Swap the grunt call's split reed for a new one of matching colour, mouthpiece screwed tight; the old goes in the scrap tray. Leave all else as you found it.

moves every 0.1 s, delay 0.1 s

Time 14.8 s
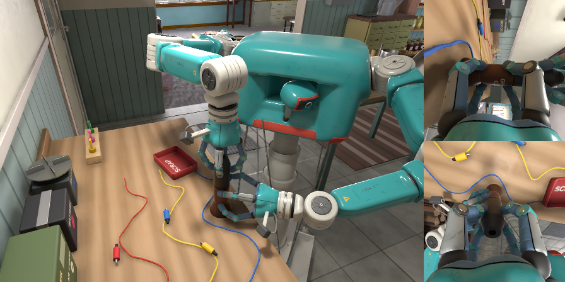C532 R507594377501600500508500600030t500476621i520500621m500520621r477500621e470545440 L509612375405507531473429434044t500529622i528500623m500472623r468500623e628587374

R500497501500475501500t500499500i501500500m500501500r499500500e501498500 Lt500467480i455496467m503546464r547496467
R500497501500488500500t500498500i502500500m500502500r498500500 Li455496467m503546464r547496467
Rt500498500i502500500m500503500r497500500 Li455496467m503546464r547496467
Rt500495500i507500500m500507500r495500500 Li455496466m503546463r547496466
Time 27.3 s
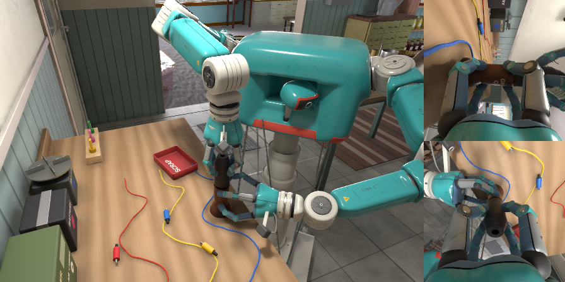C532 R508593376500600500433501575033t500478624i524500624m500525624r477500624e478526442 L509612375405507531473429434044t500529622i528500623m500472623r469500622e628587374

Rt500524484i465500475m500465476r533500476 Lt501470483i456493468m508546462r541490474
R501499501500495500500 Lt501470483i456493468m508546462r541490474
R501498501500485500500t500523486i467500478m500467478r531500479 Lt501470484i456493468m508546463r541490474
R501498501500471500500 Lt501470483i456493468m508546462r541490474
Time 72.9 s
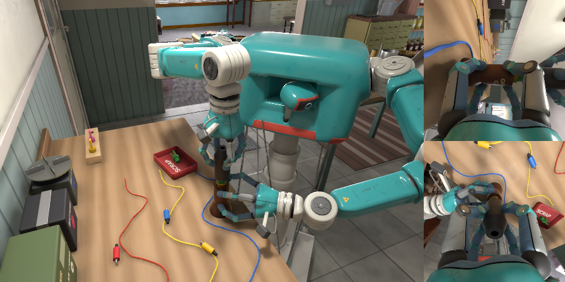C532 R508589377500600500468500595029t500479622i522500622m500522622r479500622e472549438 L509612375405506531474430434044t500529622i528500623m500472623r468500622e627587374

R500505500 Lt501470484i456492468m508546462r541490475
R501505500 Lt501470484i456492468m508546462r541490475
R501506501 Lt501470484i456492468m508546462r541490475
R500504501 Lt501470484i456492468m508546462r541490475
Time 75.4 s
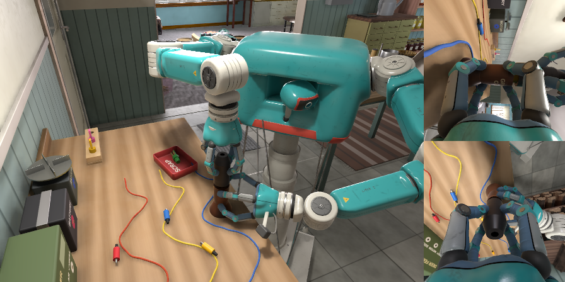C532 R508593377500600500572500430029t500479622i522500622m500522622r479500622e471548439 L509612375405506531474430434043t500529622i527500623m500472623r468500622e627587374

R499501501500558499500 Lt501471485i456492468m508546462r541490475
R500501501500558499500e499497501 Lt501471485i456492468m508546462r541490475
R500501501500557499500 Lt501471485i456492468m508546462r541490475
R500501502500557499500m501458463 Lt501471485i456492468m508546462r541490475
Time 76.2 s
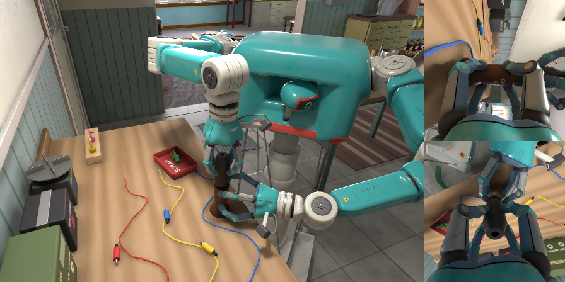C532 R508593377500600500424500436029t500479622i522500622m500522622r479500622e470546439 L509612375405506531474430434043t500529622i527500623m500472623r468500622e627587374

R500501501500557499500e500496501 Lt501471485i456492468m508546462r541490475
R501501501500558499500 Lt501471485i456492468m508546462r541490475
R501501501500558499500i457501463m501458463r542501464 Lt501471485i456492468m508546462r541490475
R500501501501553499500i457501463m501458463r542501464 Lt501471485i456492468m508546462r541490475
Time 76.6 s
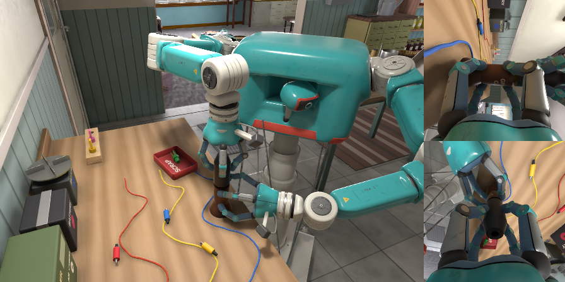C532 R508593377500600499401501513029t500479622i522500622m500522622r479500622e471544440 L509612375405506531474429434043t500529622i527500623m500472623r468500622e627587374

R501501501501542500500i457501463m501458463r542501464 Lt501471485i456492468m508546462r541490475
R501501501500529500500i457501463m501458464r542501464 Lt501471485i456492468m508546462r541490475
R501501501500515500500i457501463m501458464r542501464 Lt501471485i456492468m508546462r541490475
Ri457501463m501458464r542501464 Lt501471485i456492468m508546462r541490475
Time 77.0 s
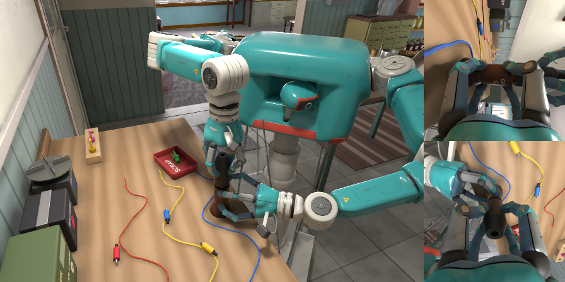C532 R508593377500600499422501562029t500479622i522500622m500522622r479500622e471544439 L509612375405506531474430434043t500529622i527500623m500472623r468500622e627587374

Ri457501463m501458464r542501464 Lt501471485i456492468m508546462r541490475
Ri457501463m501458464r542501464 Lt501471485i456492468m508546462r541490475
R500498501i457501463m501458464r542501464 Lt501471485i456492468m508546462r541490475
Ri457501463m501458464r542501464 Lt501471485i456492468m508546462r541490475
Ri457501463m501458463r542501464 Lt501471485i456492467m508546462r541490474
Ri457501463m501458463r542501464 Lt501471485i456492467m508546462r541490474
R501499501t500523486i466501477m501466477r533501477 Lt501471485i456492467m508546462r541490474
R501500501500499500500t500507497i488500496m500488496r511500496 Lt501471485i456492468m508546462r541490475
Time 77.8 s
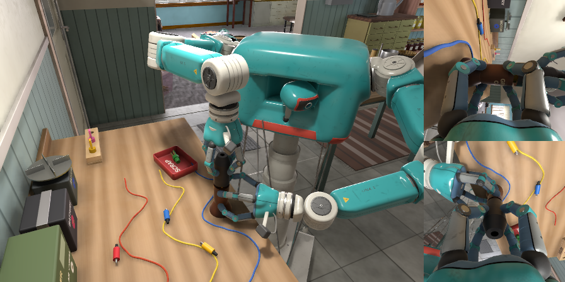C532 R508593377500600500423500564029t500479622i522500622m500522622r479500622e471544439 L509612375405506531474430434043t500529622i527500623m500472623r468500622e627587374

R501500501500497500500t500499500i501500500m500501500r499500500 Lt501471485i456492468m508546462r541490475
R500500501500497500500t500498500i502500500m500502500r498500500 Lt501471485i456492468m508546462r541490475
R500500501500496500500t500497500i502500500m500503500r497500500 Lt501471485i456492467m508546462r541490474
R500499501500491500500t500496500i504500500m500504500r496500500 Lt501471485i456492467m508546462r541490474
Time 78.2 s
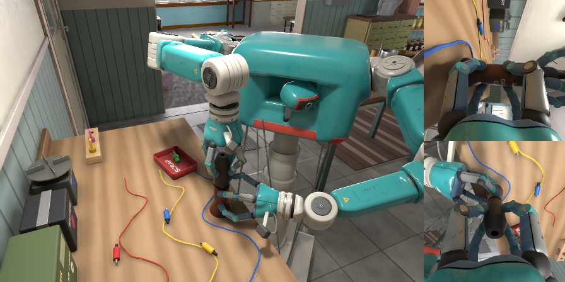C532 R508593377500600500421500561035t500476622i525500623m500524622r477500623e471544439 L509612375405506531474430434043t500529622i527500623m500472623r468500622e628587374

R500498501500484500500t500491500i508500500m500508500r491500500 Lt501471485i456492467m508546462r541490474
R500498500500468501500t500493501i509500500 Lt501471485i456492467m508546462r541490474
R500498500500452501500i505500500 Lt501471485i456492467m508546462r541490474
R500498501500445501500 Lt501471485i456492467m508546462r541490474
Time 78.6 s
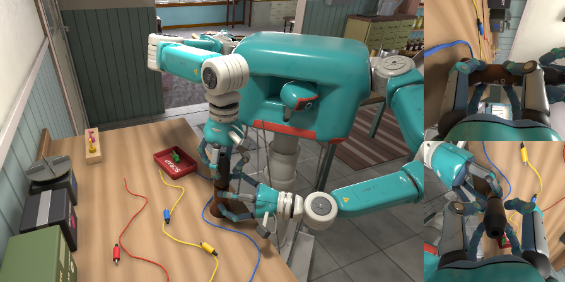C532 R508593377500600500404500529049t500468623i532500623m500531623r469500623e471545439 L509612375405506531474430434043t500529622i527500623m500472623r468500622e627587374

R500498501499444500500e498501501 Lt501471485i456492467m508546462r541490474
R500498501500444500500 Lt501471485i456492467m508546462r541490474
R500498501500444501500 Lt501471485i456492467m508546462r541490474
R500499500500444501500 Lt501471485i456492467m508546462r541490474
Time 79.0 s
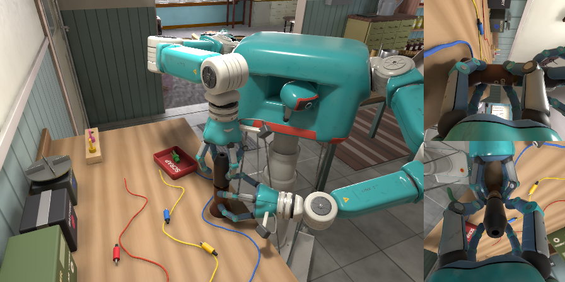C532 R508592377500600500414500450051t500468623i533500623m500532623r467500623e471546439 L509612375405506531474430434043t500529622i527500623m500472623r468500622e627587374

R501499500500444501500 Lt501471485i456492467m508546462r541490474
R501499501500444501500e500501500 Lt501471485i456492467m508546462r541490474
R500499501500444501500 Lt501471485i456492467m508546462r541490474
R500498501500444500500 Lt501471485i456492467m508546462r541490474
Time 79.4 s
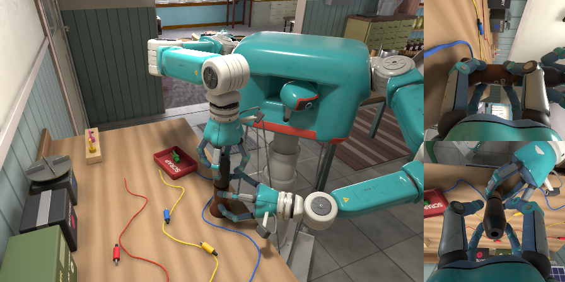C532 R508593377500600500478500402051t500468623i533500623m500533623r467500623e471547439 L509612375405506531474430434043t500529622i527500623m500472623r468500622e627587374

R500499501500444500500 Lt501471485i456492467m508546462r541490474
R500499501500444501500 Lt501471485i456492467m508546462r541490474
R500499500500444501500e500500501 Lt501471485i456492467m508546462r541490474
R501499500500444501500 Lt501471485i456492467m508546462r541490474
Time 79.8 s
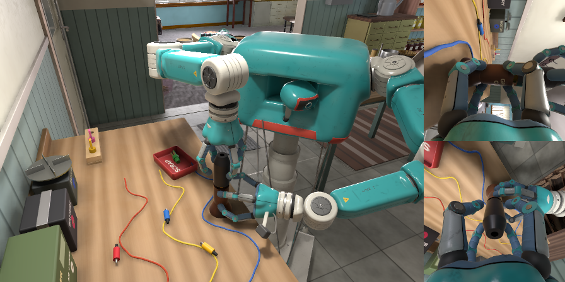C532 R508593377500600500557500418051t500468623i533500623m500533623r467500623e470549439 L509612375405506531474430434043t500529622i527500623m500472623r468500622e627587374

R500498501500444501500 Lt501471485i456492467m507546462r541490474
R500499501500444500500 Lt501471485i456492467m507546462r541490474
R500499501500444500500 Lt501471485i456492467m507546462r541490474
R500499501500444501500e500501500 Lt501471485i456492467m507546462r541490474
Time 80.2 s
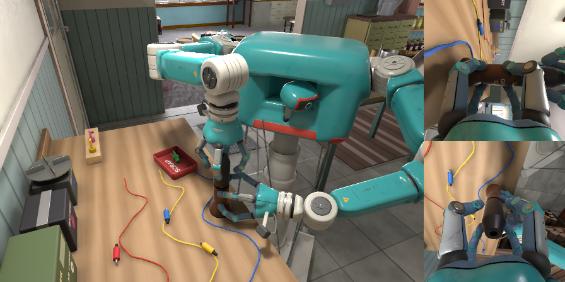C532 R508593377501600500599499486051t500468623i533500623m500533623r467500623e471550438 L509612375405506531474430434043t500529622i527500623m500472623r468500622e627587374

R501498501499444501500 Lt501471485i456492467m507546462r541490474
R501498500499444501500 Lt501471485i456492467m507546462r541490474
R500499500500444501500 Lt501471485i456492467m507546462r541490474
R500499501500444501500e499499501 Lt501471485i456492467m507546462r541490474
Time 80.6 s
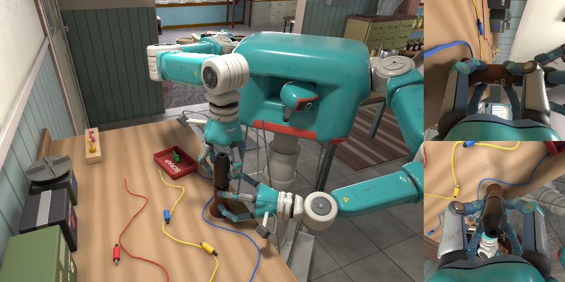C532 R508593377500600499577500563051t500468623i533500623m500533623r467500623e470551438 L509612375405506531474430434043t500529622i527500623m500472623r468500622e627587374

R500499501500443500500 Lt501471485i456492467m507546462r541490474
R500498501500443500500 Lt501471485i456492467m507546462r541490474
R500499501500446501500t500505500i496500500m500496500r504500500 Lt501471485i456492467m507546462r541490474
R501499501500455501500t500512500i489500500m500489500r511500500 Lt501471485i456492467m507546462r541490474
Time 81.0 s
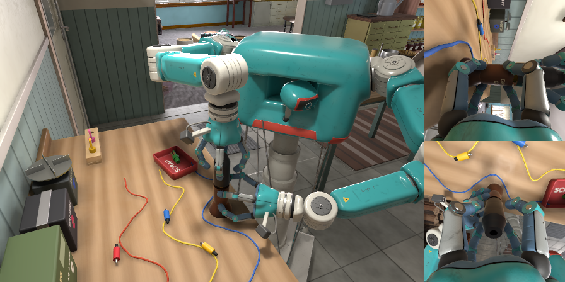C532 R508593377501600500506500600051t500468623i533500623m500532623r467500623e470551438 L509612375405506531474430434043t500529622i527500623m500472623r468500622e627587374

R501499501500466501500t500512500i489500500 Lt501471485i456492467m507546462r541490474
R500498500500481500500t500511500i488500500m500489500r511500500 Lt501471485i456492467m507546462r541490474
R500498501500493500500t500504498i495500498m500496498r504500498 Lt501471485i456492467m507546462r541490474
Rt500517490i477500487m500477487r523500487 Lt501471485i456492467m507546462r541490474
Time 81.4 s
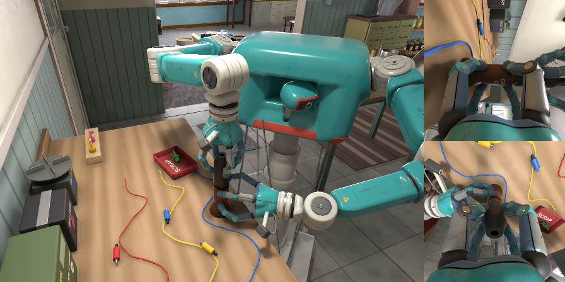C532 R508593377500600500465500594033t500477624i524500624m500524623r477500623e471552438 L509612375405506531474430434043t500529622i527500623m500472623r468500622e627587374

Rt500529480i462500471m500463472r537500472 Lt501471485i456492467m507546462r541490474
R501498501500503500500t500533475i459500464m500459465r541500465 Lt501471485i456492467m507546462r541490474
R501498501500511500500i460500466m500460467r540500467 Lt501471485i456492467m507546462r541490474
R501497501500522500500t500531477e500497501 Lt501471485i456492467m507546462r541490474
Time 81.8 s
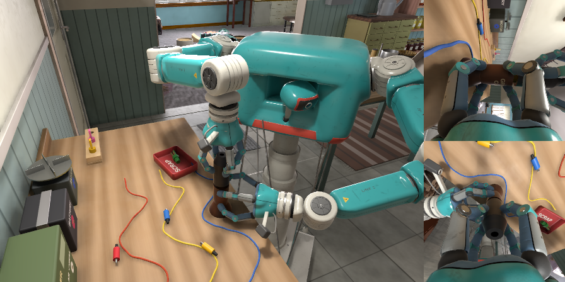C532 R508593377500600500468500595029t500479622i522500621m500522621r479500621e471552438 L509612375405506531474429434043t500529622i527500623m500472623r468500622e627587374

R501497501500537499500 Lt501471485i456492467m507546462r541490474
R500497501500550499500 Lt501471485i456492467m507546462r541490474
R500497501500556499500e500496500 Lt501471485i456492467m507546462r541490474
R501497501500557500500 Lt501471485i456492467m507546462r541490474
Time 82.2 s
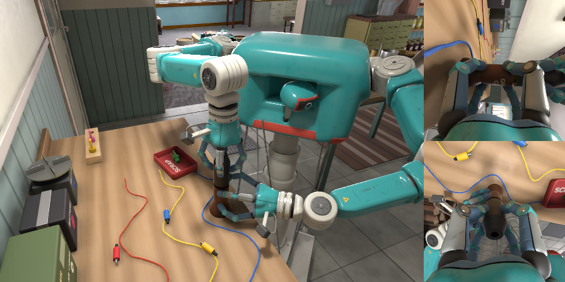C532 R508593377501600500526500597029t500479622i522500621m500522621r479500621e471552438 L509612375405506531474429434043t500529622i527500623m500472623r468500622e627587374

R501497501500557500500 Lt501471485i456492467m507546462r541490474
R501497501500556499500 Lt501471485i456492467m507546462r541490474
R501497502500556499500e499498501 Lt501471485i456492467m507546462r541490474
R501497502500557500500 Lt501471485i456492467m507546461r541490474
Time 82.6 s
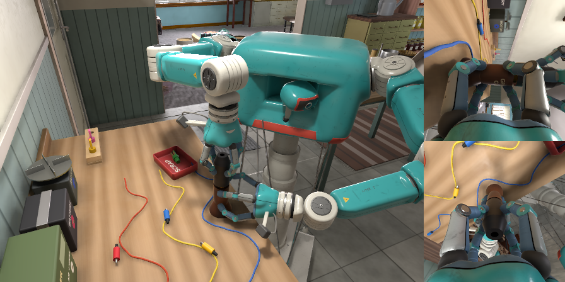C532 R508593377501600500589500546029t500479622i522500621m500522621r479500621e471551438 L509612375405506531474429434043t500529622i527500623m500472623r468500622e627587374

R501497501500557500500 Lt501472485i456492467m507546461r541490474
R501497501500556499500e500495501 Lt501472485i456492467m507546461r541490474
R501498501500556499500 Lt501471485i456492467m507546461r541490474
R501497501500557499500 Lt501472485i456492467m507546461r541490474
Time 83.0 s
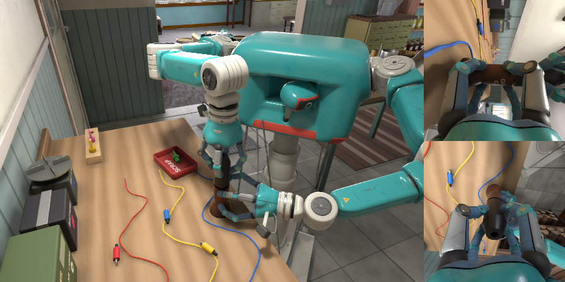C532 R508593377500600500594500465029t500479622i522500621m500522621r479500621e470550439 L509612375405506531474429434043t500529622i527500623m500472623r468500622e628587374

R501497501500557499500 Lt501472485i456492467m507546461r541490474
R501497501500557499500 Lt501472485i456492467m507546461r541490474
R501497501500557500500e501497500 Lt501472485i456492467m507546461r541490474
R501497501500557500500 Lt501472485i456492467m507546461r541490474
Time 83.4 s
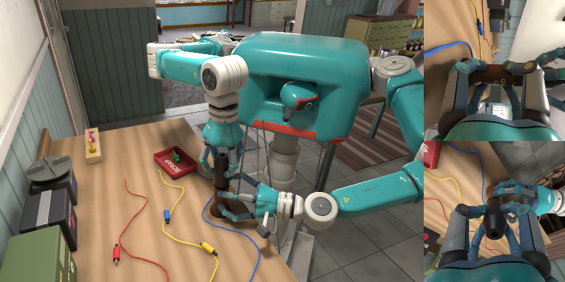C532 R508593377500600500537500407029t500479622i522500621m500522621r479500621e470549439 L509612375405506531474429434043t500529622i527500623m500472623r468500622e628587374

R501497501500556499500e500496501 Lt501472485i456492467m507546461r541490474
R501498501500556499500 Lt501472485i456492467m507546461r541490474
R500497501500557499500 Lt501472485i456492467m507546461r541490474
R501497501500557499500e500495501 Lt501472485i456492467m507546461r541490474
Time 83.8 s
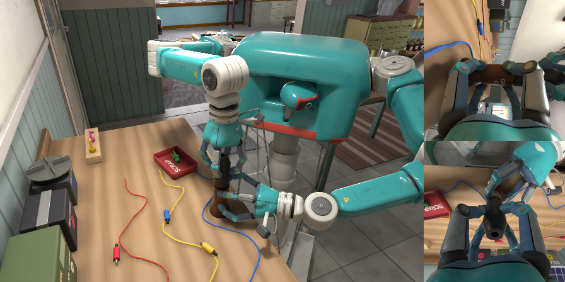C532 R508594377500600500456500410029t500479622i522500621m500522621r479500621e471548439 L509612375405506531474429434043t500529622i527500623m500472623r468500622e628587374

R501497501500557499500 Lt501472485i456492467m507546461r541490474
R501497501500556500500 Lt501472485i456492467m507546461r541490474
R500498501500556500500 Lt501472485i456492467m507546461r541490474
R500497501500557499500e500495501 Lt501472485i456492467m507546461r541490474
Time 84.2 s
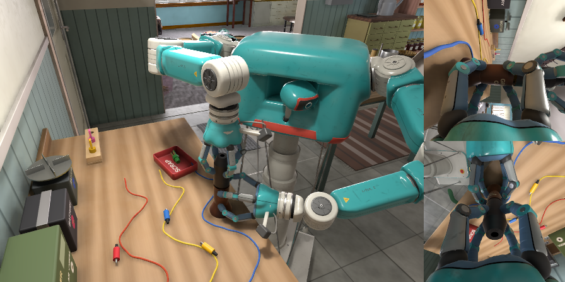C532 R508594377500600500404500471029t500479622i522500621m500522621r479500621e471547439 L509612375405506531474429434043t500529622i527500623m500472623r468500622e628587374

R500497501500557499500 Lt501472485i456492467m507546461r541490474
R501498501500554499500t500523486i469500479m500468479r531500480 Lt501472485i456492467m507546461r541490474
R501498501500544500500t500507497i489500496m500489496r510500496 Lt501472485i456492467m507546461r541490474
R501498501500532500500t500499500i501500500m500501500r499500500 Lt501472485i456492467m507546461r541490474
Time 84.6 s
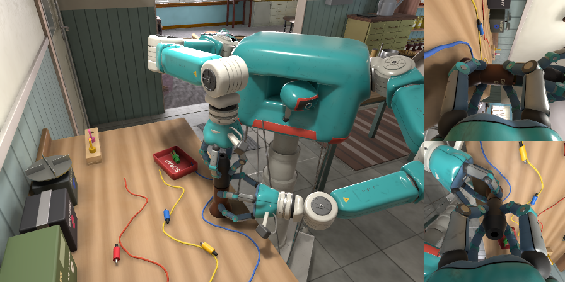C532 R508594376500600500413500549030t500479622i522500622m500522621r479500621e471545439 L509612375405506531474429434043t500529622i527500623m500472623r468500622e627587374

R501499501500517500500t500498500i502500500m500502500r498500500 Lt501472485i456492467m507546461r541490474
Rt500497500i502500500m500503500r497500500 Lt501472485i456492467m507546461r541490474
R500499501t500496500i503500500m500504500r496500500 Lt501472485i456492467m507546461r541490474
Rt500493501i507500501m500508501r493500501 Lt501472485i456492467m507546461r541490474
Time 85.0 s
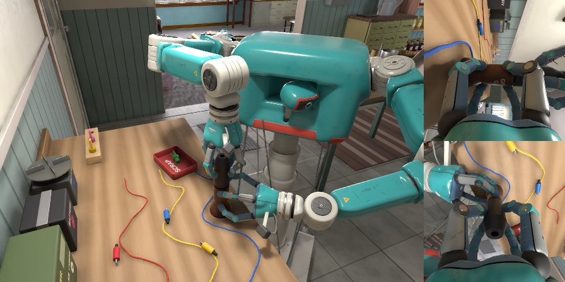C532 R508594376500600500425500567036t500475622i525500622m500525622r476500622e471545439 L509612375405506531474429434043t500529622i528500623m500472623r468500622e627587374

Ri507500501m500506501r493500501 Lt501472485i456492467m507546461r541490474
Rt500495501m500505501 Lt501472485i456492467m507546461r541490474
R500499502 Lt501472485i456492467m507546461r541490474
Lt501472485i456492467m507546461r541490474
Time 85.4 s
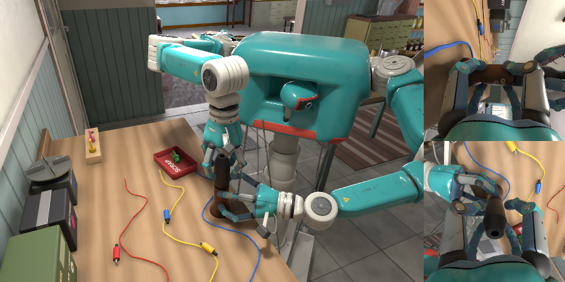C532 R508594377500600500425500566049t500469623i532500623m500532623r469500623e471545439 L509612375405506531474430434043t500529622i528500623m500472623r468500622e627587374

R500499501 Lt501472485i456492467m507546461r541490474
Rr499500500 Lt501472485i456492467m507546461r541490474
Lt501472485i456492467m507546461r541490474
Lt501472485i456492467m507546461r541490474
R500498501500494500500 Lt501472485i456492467m507546461r541490474
R500498501499484500500 Lt501472485i456492467m507546461r541490474
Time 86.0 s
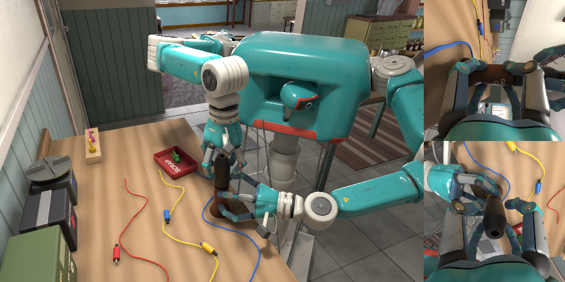C532 R508594377500600500424500566051t500468623i532500623m500532623r468500623e471545439 L509612375405506531474430434043t500529622i528500623m500472623r468500622e627587374

R500498501499470500500e499497501 Lt501472485i456492467m507546461r541490474
R500498501500456501500 Lt501472485i456492467m507546461r541490474
R500497500500447501500 Lt501472485i456492467m507546461r541490474
R500498500500444501500 Lt501472485i456492467m507546461r541490474
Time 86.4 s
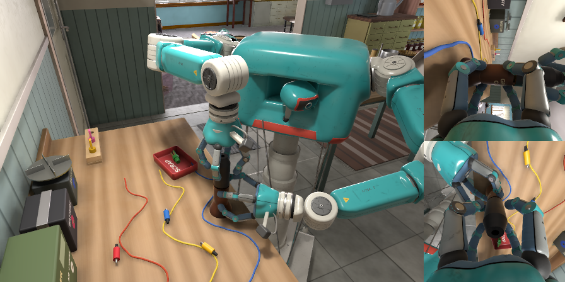C532 R508593377500600500402500520051t500468623i532500623m500532623r468500623e470545440 L509612375405506531474430434043t500529622i528500623m500472623r468500622e627587374

R499498501500444501500 Lt501472485i456492467m507546461r541490474
R500498501500444501500 Lt501472485i456492467m507546461r541490474
R501499501500444501500e500501500 Lt501472485i456492467m507546461r541490474
R501499500500444501500 Lt501472485i456492467m507546461r541490474
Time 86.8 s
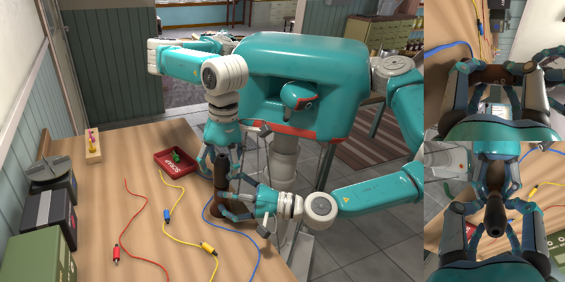C532 R508593377500600500419500442051t500468623i532500623m500532623r468500623e470547439 L509612375405506531474430434043t500529622i528500623m500472623r468500622e627587374

R500498501500444501500 Lt501472485i456492467m507546461r541490474
R500499501500444500500 Lt501472485i456492467m507546461r541490474
R500498501500443500500 Lt501472485i456492467m507546461r541490474
R500499501500443501500e500500500 Lt501472485i456492467m507546461r541490474
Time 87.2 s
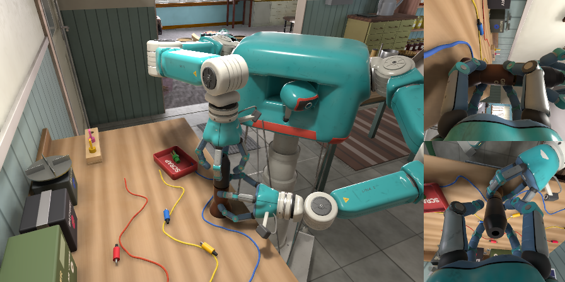C532 R508593377500600500488500401051t500468623i532500623m500532623r468500623e470548439 L509612375405506531474430434043t500529622i528500623m500472623r468500622e627587374

R500499501500444501500 Lt501472485i456492467m507546461r541490474
R500498500500444501500 Lt501472485i456492467m507546461r541490474
R500499500500444501500 Lt501472485i456492467m507546461r541490474
R501499501500444501500 Lt501472485i456492467m507546461r541490474
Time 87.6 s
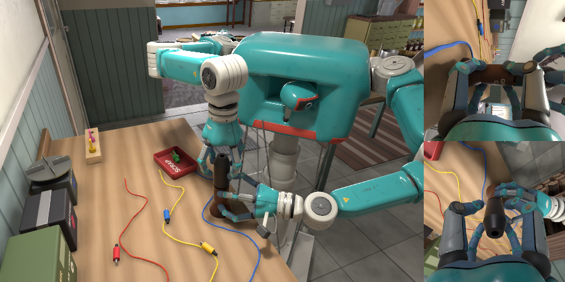C532 R508593377500600500565500424051t500468623i532500623m500532623r468500623e470549439 L509612375405506531474430434043t500529622i528500623m500472623r468500622e627587374

R501499501500444501500e501500499 Lt501472485i456492467m507546461r541490474
R500498501500444501500 Lt501472485i456492467m507546461r541490474
R500498501500444501500 Lt501472485i456492467m507546461r541490474
R500499501500444500500 Lt501472485i456492467m507546461r541490474
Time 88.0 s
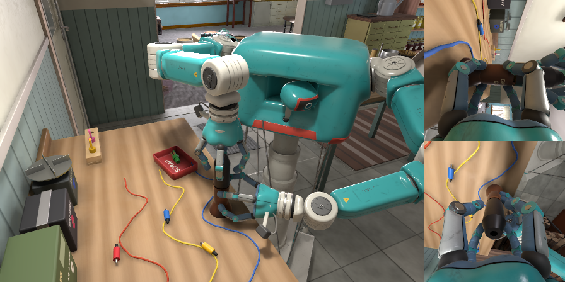C532 R508593377500600500600500496051t500468623i532500623m500532623r468500623e470550439 L509612375405506531474430434043t500529622i528500623m500472623r468500622e627587374

R500499501500443500500 Lt501472485i456492467m507546461r541490474
R500499501500444501500e500499500 Lt501472485i456492467m507546461r541490474
R501498501499444501500 Lt501472485i456492467m507546461r541490474
R501498500499444501500 Lt501472485i456492467m507546461r541490474
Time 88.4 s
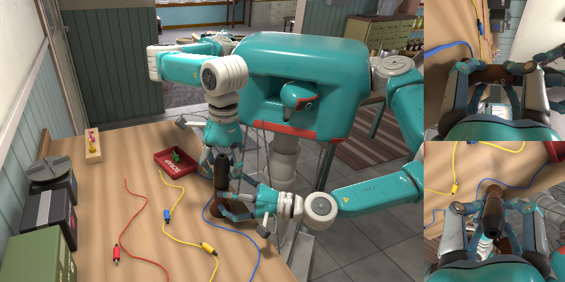C532 R508593377500600500571500571051t500468623i532500623m500532623r468500623e470551438 L509612375405506531474430434043t500529622i528500623m500472623r468500622e627587374

R499499501500444501500 Lt501472485i456492467m507546461r541490474
R500499501500444501500t500502499i499500500 Lt501472485i456492467m507546461r541490474
R500499501500449501500t500510499i491500500m500491500r508500500 Lt501472485i456492467m507546461r541490474
R501499500500458501500t500512500i488500500m500488500r511500500e501498500 Lt501472485i456492467m507546461r541490474
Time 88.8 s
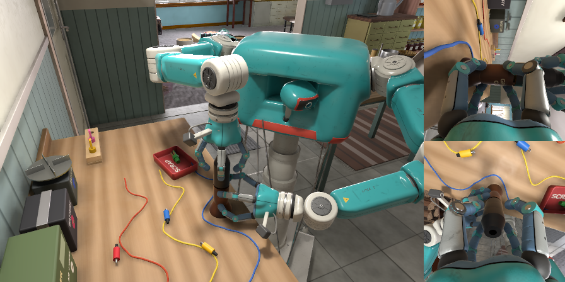C532 R508593377500600499497501600050t500469623i532500623m500532623r468500623e470552438 L509612375405506531474430434043t500529622i528500623m500472623r468500622e627587374

R501498500500473500500t500511500i488500500m500488500r511500500 Lt501472485i456492467m507546461r541490474
R500498501t500501500i495500500m500492500r509500500 Lt501472485i456492467m507546461r541490474
Rt500510495i485500493m500486493r513500494 Lt501472485i456492467m507546461r541490474
R500499501500500500500t500524485i468500478m500468478r531500480 Lt501472485i456492467m507546461r541490474
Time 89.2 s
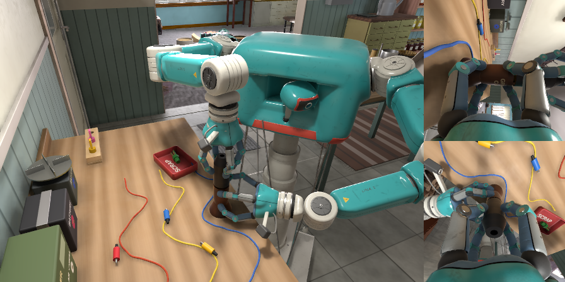C532 R508593377500600499465501594034t500476624i523500624m500523624r477500624e470551438 L509612375405506531474429434043t500529622i528500623m500472623r468500622e627587374

Rt500530480i461500469m500462470r537500471 Lt501472485i456492467m507546461r541490474
Rt500524485i468500477m500469478r531500479 Lt501472485i456492467m507546461r541490474
R501497501500506500500i468500478m500469479r530500480 Lt501472485i456492467m507546461r541490474
R501497501500515500500t500523486 Lt501472485i456492467m507546461r541490474
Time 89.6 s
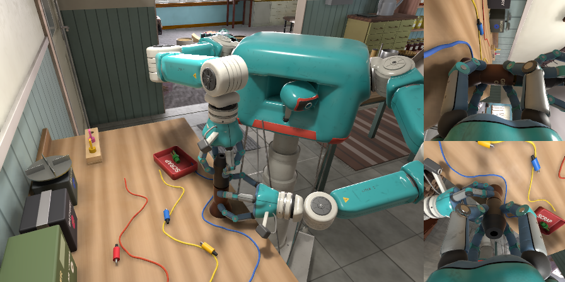C532 R508593377500600500466500594030t500478622i521500622m500521622r478500622e470551438 L509612375405506531474429434043t500529622i527500623m500472623r468500622e627587374

R501497501500530500500i468500479 Lt501472485i456492467m507546461r541490474
R501498501500545499500 Lt501472485i456492467m507546461r541490474
R501498501500554499500 Lt501472485i456492467m507546461r541490474
R501498501500556499500e500497500 Lt501472485i456492467m507546461r541490474
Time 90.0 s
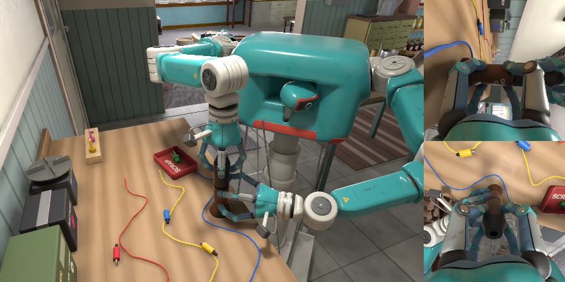C532 R508594377500600500516500599030t500478622i521500622m500521622r478500622e470552438 L509612375405506531474429434043t500529622i527500623m500472623r468500622e627587374

R501498501500556500500t500525485i466499476m500467477r532499478 Lt501472485i456492467m507546461r541490474
R501498501500557500500t500528482i463499471m500464472r536499473 Lt501472485i456492467m507546461r541490474
R501498501500557499500t500529481i462499469m500462470r537499471 Lt501472485i456492467m507546461r541490474
R501498501500557499500t500532477i459499464m500460465r540499466e500495501 Lt501472485i456492467m507546461r541490474
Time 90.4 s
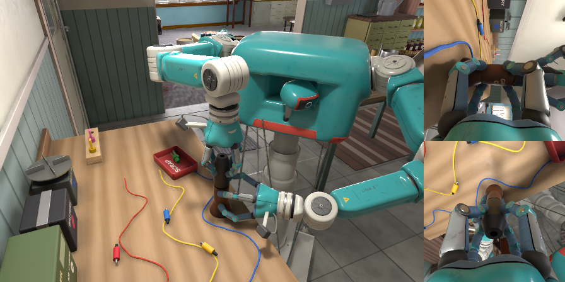C532 R508594377500600500584500554030t500478622i521500622m500521622r478500622e470551438 L509612375405506531474429434043t500529622i527500623m500472623r468500622e627587374

R500497501500556499500i459499465r540499466 Lt501472485i456492467m507546461r541490474
R500497500500556500500i459499465r540499466 Lt501472485i456492467m507546461r541490474
R500497500500557499500t500529481i462499470m500462470r538499471 Lt501472485i456492467m507546461r541490474
R501497500500557499500t500524486i468499478m500468478r531499479 Lt501472485i456492467m507546461r541490474
